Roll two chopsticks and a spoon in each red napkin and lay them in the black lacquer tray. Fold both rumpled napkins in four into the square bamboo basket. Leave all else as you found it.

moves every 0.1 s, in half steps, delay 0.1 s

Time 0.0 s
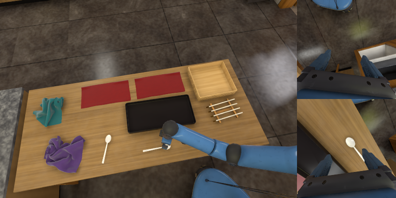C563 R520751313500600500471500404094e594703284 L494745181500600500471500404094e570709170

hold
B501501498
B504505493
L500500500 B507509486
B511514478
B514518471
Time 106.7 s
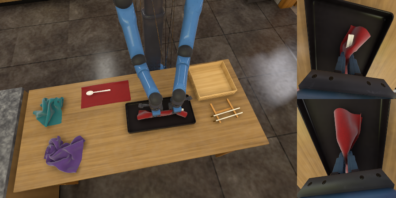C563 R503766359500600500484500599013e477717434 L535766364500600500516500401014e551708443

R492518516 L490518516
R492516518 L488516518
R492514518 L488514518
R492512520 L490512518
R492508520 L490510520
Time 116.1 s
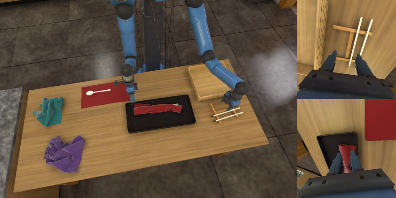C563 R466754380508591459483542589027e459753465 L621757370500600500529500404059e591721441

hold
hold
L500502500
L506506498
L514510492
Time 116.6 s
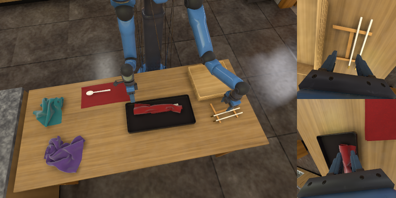C563 R466754380508591459483542589027e459753464 L621757370500600500529500404059e591721441

R500502500 L528516484
L538522478
L542524474
L538522476498498500500
L530516482
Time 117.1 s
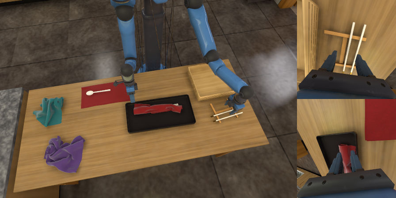C563 R466754380508591459483542589027e459753464 L630763365500600501530501404059e597712436

L520510488
hold
hold
L500500500
hold
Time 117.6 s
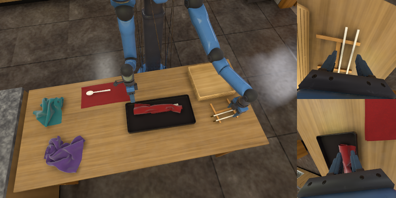C563 R466754380508591459483542589027e459753464 L633765363500600500530500405059e599708435

hold
L500504500
L500510502
L498516500
L498524500
L500526500
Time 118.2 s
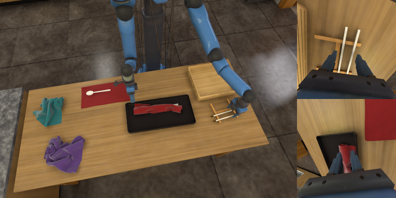C563 R466754380508591459483542589027e459753464 L633768363500600500530500405059e599708435

L500526500
L500518500
L500512500
hold
hold
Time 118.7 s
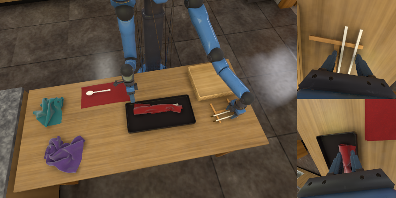C563 R466754380508591459483542589027e459753464 L633773363500600500530500405059e599708435

hold
hold
L500500500500500500497
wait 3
L500498500500500500497
hold
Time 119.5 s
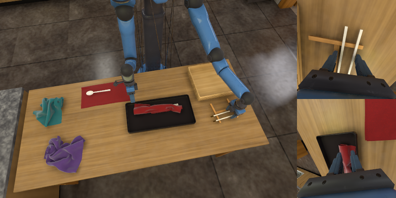C563 R466754380508591459483542589027e459753464 L633773363500600500530500405056e599708435

L500500500500500500497
hold
L500498500500500500497
hold
L500498500500500500497
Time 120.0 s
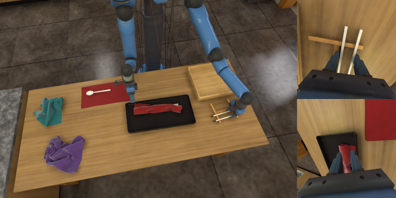C563 R466754380508591459483542589027e459753464 L633773363500600500530500405047e599707434

hold
L500500500500500500497
hold
L500500502500500500497
hold
